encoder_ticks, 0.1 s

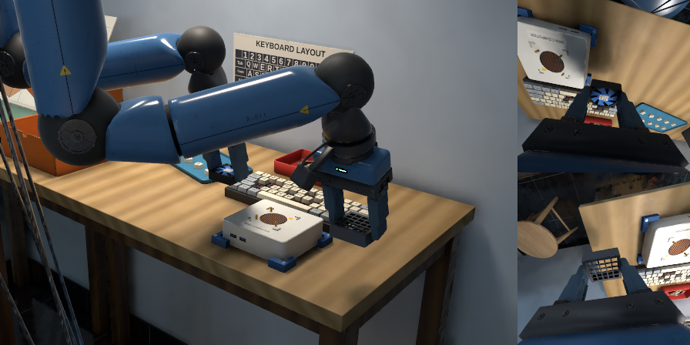R joints 25 -2 108 12 -91 -41, 453 -337 106, 30 9 -95, -31 95 0, 58. L joints -49 6 97 -17 -96 65, 407 -57 104, 29 11 -95, -34 94 0, 49. Torso joints 771. Base. Camera -134 -934 491, 53 77 -36, 83 -56 3
2332,2021,3272,2188,1007,1580,58,1495,2122,3150,1854,953,2793,49,771,0,0,2048

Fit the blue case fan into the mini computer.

2333,2021,3272,2188,1007,1580,43,1458,2200,3047,1852,972,2825,35,771,0,0,2048
